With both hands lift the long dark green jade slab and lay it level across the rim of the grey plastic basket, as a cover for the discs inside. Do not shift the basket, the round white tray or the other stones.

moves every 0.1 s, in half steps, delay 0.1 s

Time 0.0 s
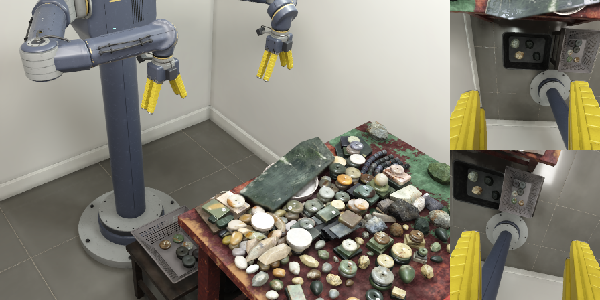C537 R461720600500600500432500427110e385664560 L556725667500600500432500426110e561681751

hold
Re499484501
Re497458503
Re497440506
Re500434508
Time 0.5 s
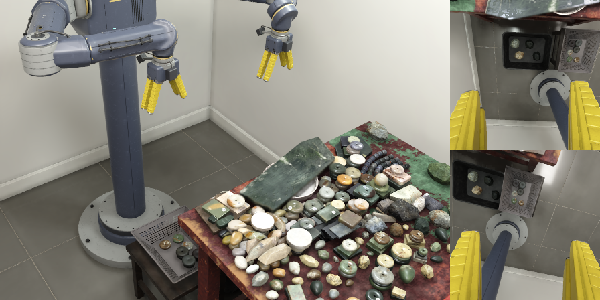C537 R461720600500600500432500427110e385660560 L556725667500600500432500426110e561681751

Re500432511
Re503430514
Re506430517
Re507430521
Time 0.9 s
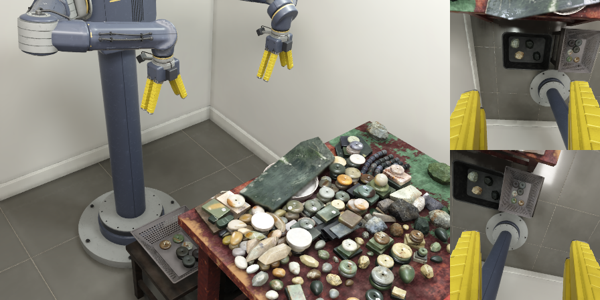C537 R461720600500600500432500427110e385647563 L556725667500600500432500426110e561681751

Re509430523
Re512430525
R501500501501500499460e513438527 L503502500500500500460
R509506511506496497460e511470514 L514512500500500494460
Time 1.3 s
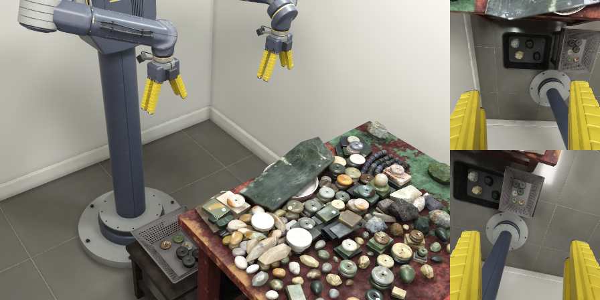C537 R461720600500600500432500427110e387632567 L556725667500600500432500426110e561681751

R519514524511490494460 L528526497498498487460
R530526541520486491500 L544542495497498480500
R540530553527482487460 L555550495497498475500
R547530560531482483460 L561552498495500470460
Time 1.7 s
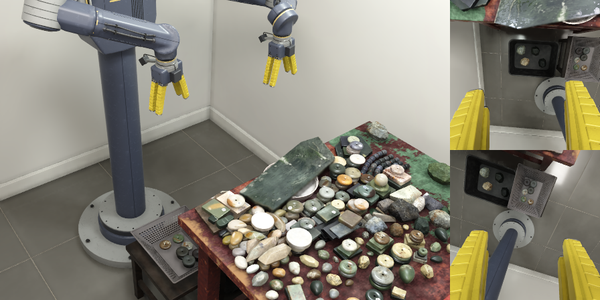C537 R466724606504599510438510422090e389632568 L562731666510600499433506426096e561684752

R550526563531486480460 L564550498495502468460
R552520564532490478460 L564546498495504468460
R552514564532492478460 L561544498495506468460
R550510563534494477465 L558540498497508469460
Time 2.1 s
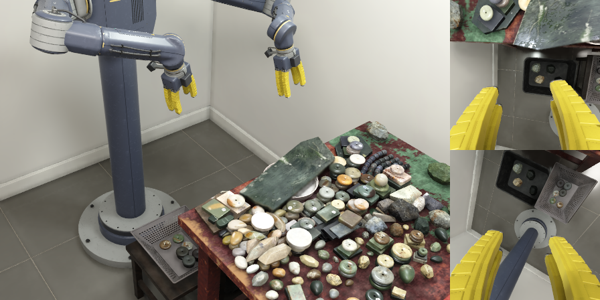C537 R476729619515594532448535422057e393646565 L575741665530595496435518426069e560693753

R550508563534494477500e508574491 L557536499497510469464
R552504559534496477500 L554532499497512469500
R553500554532500476500 L550528501498514470500
R554496550532504476500 L545524499498516470500
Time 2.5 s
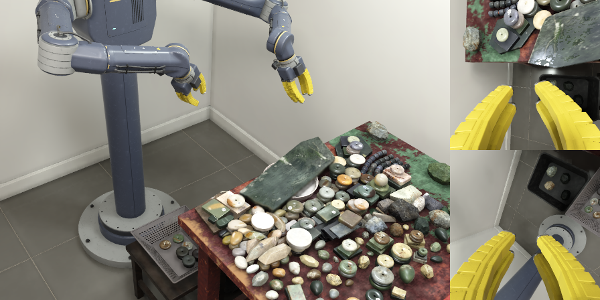C537 R487730631527581552458559431029e395661563 L586748665549587492434530431029e558700756

R556494546532508476500 L540520497500518472500
R557490542531510477500 L535518498501518473500
R557488536531512477500 L533518498501518473500
R557486530531514477500 L528518497501520473500
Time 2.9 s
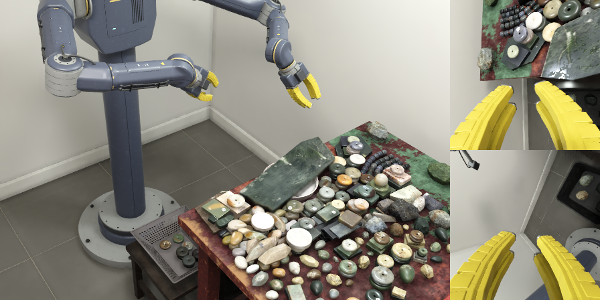C537 R498728640541563566466578447029e397677563 L594752665563576486434543439029e556705759

R557488525531518477500 L523516494503520475500
R558488515529520478500 L518512493504522476500
R559490505527524481500 L515512490504522476500
R559492496525526483500e503558517 L514512491503522477500
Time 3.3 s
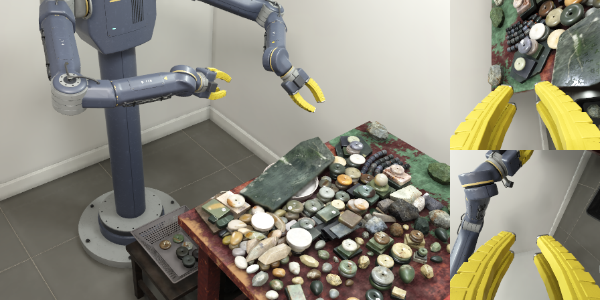C537 R510726644557541571473591468029e398693566 L599755664573565477434556450029e555708762

R555494489522528483500 L510512493504522479500
R552500481521530484500 L507512496504522479500
R552502475521532484500 L504512496505524480500
R551508468518534487500 L500514494505524480500
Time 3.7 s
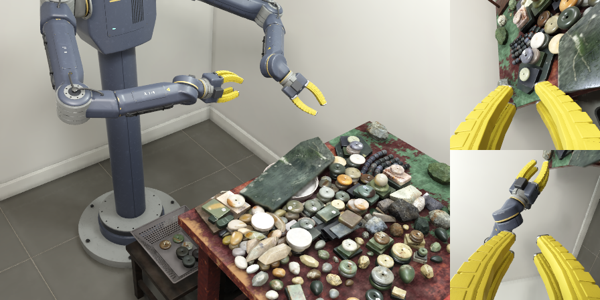C537 R522725641576522561480597490029e399706570 L601758662578553466437569464029e553710767

R549512464518534490500 L496512493507524479500
R545516460515536493500e540436494 L491514492507524482500
R542524454513538496500 L491512492508524483500
R537530444507540498500 L489514492508524483500
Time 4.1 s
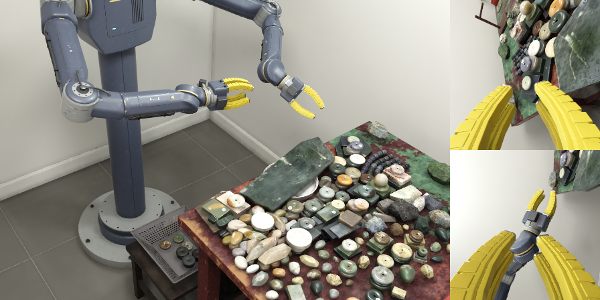C537 R531728635588512546485599504029e403703570 L600761660578546457441577476029e553710769

R530540443508540500500 L487516490508524483500
R523546442507540501500 L483518492508526483500
R519552443506538503500 L482518493508526483500
R513554443503538503500 L477520495508526483500
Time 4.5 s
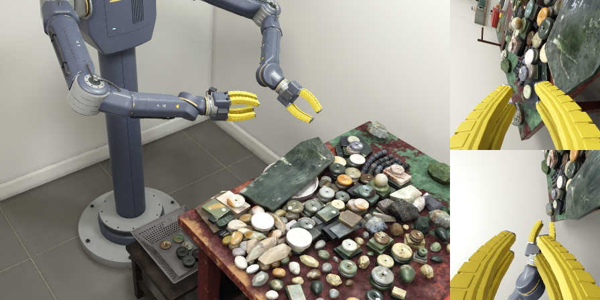C537 R537737622598510518487598514029e410698572 L596764659574539445450586493029e552711772

R509558442503540506500 L476520493510524484500
R501564442502540510500 L473520496510524484500
R494566444499538513500 L472520498510526484500
R482570449497536514500 L469520500511526486500
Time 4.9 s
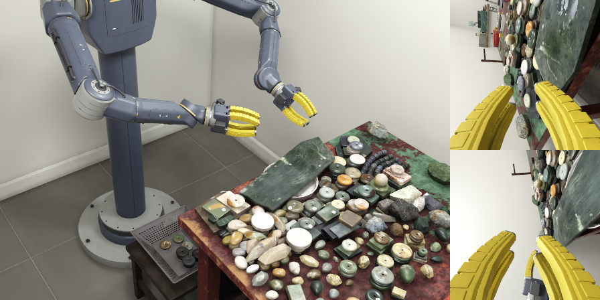C537 R538750610598515491486597519029e412704575 L591768658568535435460591507029e551711774

R475568456496536516500 L467518502510526487500e502488513
R468564461495536517500 L466516503510526487500
R464558462495534520500 L468520505511526486500
R461556462493534521500 L469528500510524487500
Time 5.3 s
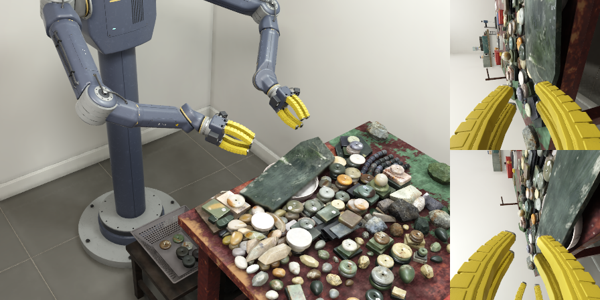C537 R532763601591526468480596519029e413711578 L584772658558534426472594520029e551710777

R461560462493532521500 L470538496508522489500
R468578466493526518500 L479548490507516493500
R481590471495520514500 L489554486506512494500
R503586475497512509500 L503554480
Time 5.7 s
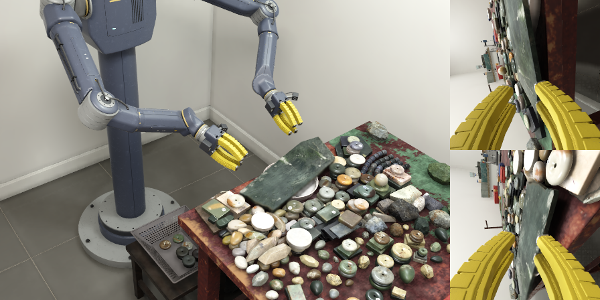C537 R526775595581534452472594519029e413716580 L580780657552534422480594528029e551712776

R522570477 L511548477
R529550481 L514538480
R522536488 L513528484e498514473
R511518494 L507516493
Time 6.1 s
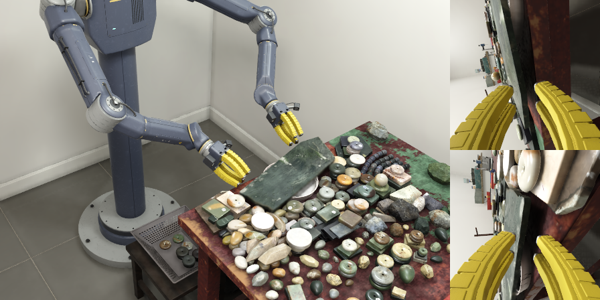C537 R530789590578536448470593520029e418724588 L582790652550534421481594529029e549719770

hold
hold
hold
R514498489 L511498483
R529498478 L521498467
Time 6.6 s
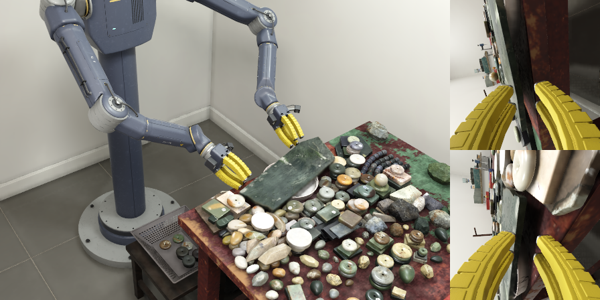C537 R530790590578536448470593520029e419724588 L583790652551534421481594529029e549719768

R538498473500498500500 L525498457
R535500476 L525500460
R535498476 L525498460
R536500477 L525500460
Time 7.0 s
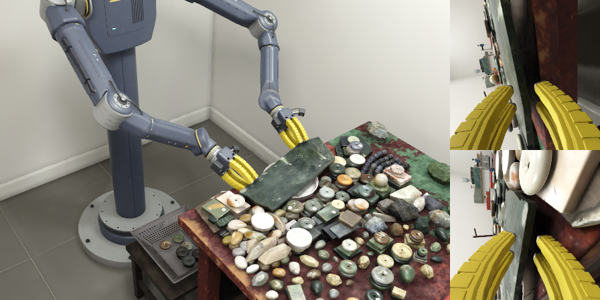C537 R538790585578536449470593519029e424722591 L588790644550534421481594529029e549721760

R534498477 L525498460
R531500480 L524500462
R527500481 L522500469e502498463
R520500488 L515500479
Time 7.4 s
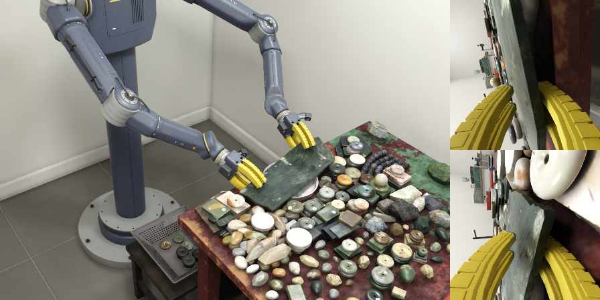C537 R545790580578536449470593519029e429720594 L593790636550534421481594529029e549722752

R511500494 L508500489
R504500499
hold
R500500500500500500471 L501500501500498500470
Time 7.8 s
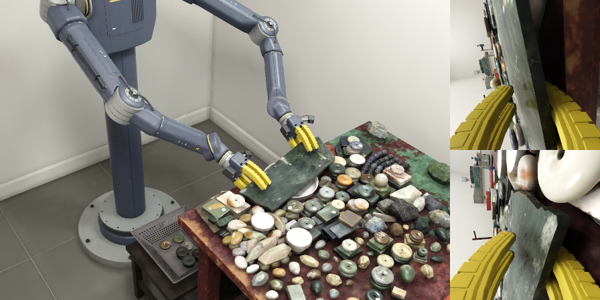C537 R547790579578536449470593519029e430720595 L594790633550534421481594529029e549722750

hold
L500500500
hold
hold
